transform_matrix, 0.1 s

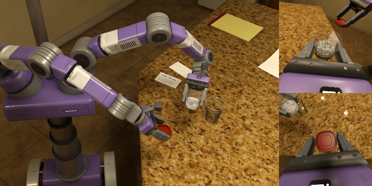R 354 454 185, -5 70 -71, 100 7 0, 68. L 221 602 180, 84 -39 -37, -42 -91 1, 64. Camera 1093 257 1111, -71 10 -70, 12 99 2
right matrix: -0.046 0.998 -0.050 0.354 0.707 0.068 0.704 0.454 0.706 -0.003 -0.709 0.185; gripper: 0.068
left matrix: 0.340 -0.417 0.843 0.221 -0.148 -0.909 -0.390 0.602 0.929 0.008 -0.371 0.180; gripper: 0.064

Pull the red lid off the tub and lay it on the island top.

right matrix: 0.022 1.000 0.017 0.366 0.708 -0.028 0.705 0.458 0.706 -0.003 -0.709 0.124; gripper: 0.058
left matrix: 0.356 -0.262 0.897 0.205 -0.097 -0.965 -0.243 0.651 0.929 0.000 -0.369 0.171; gripper: 0.054
